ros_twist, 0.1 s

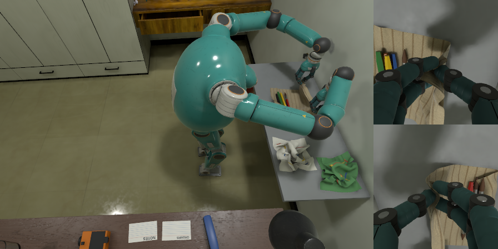R 506 -117 942, -1 -1 -100, -100 0 1, 0, tips 0 -9 145, 12 5 147, -12 4 147. L 499 89 929, 0 -1 -100, 100 1 0, 0, tips 0 7 146, 12 -5 146, -12 -3 147. Base. Camera -124 -741 1840, -3 53 -85, 100 -2 -5

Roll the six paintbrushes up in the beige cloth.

right_twist: {linear: {x: 0.053, y: -0.002, z: -0.043}, angular: {x: 0.00, y: 0.00, z: 0.00}}
right_gripper: {position: 0.000}
right_thumb: {thumb_x: 0.000, thumb_y: 0.000, thumb_z: 0.000}
right_index: {index_x: 0.000, index_y: 0.000, index_z: 0.000}
right_middle: {middle_x: 0.000, middle_y: 0.000, middle_z: 0.000}
left_twist: {linear: {x: 0.042, y: 0.002, z: -0.037}, angular: {x: 0.00, y: 0.00, z: 0.00}}
left_gripper: {position: 0.001}
left_thumb: {thumb_x: 0.000, thumb_y: 0.000, thumb_z: 0.000}
left_index: {index_x: 0.000, index_y: 0.000, index_z: 0.000}
left_middle: {middle_x: 0.000, middle_y: 0.000, middle_z: 0.000}
cmd_vel: {linear: {x: 0.000, y: 0.000}, angular: {z: 0.00}}
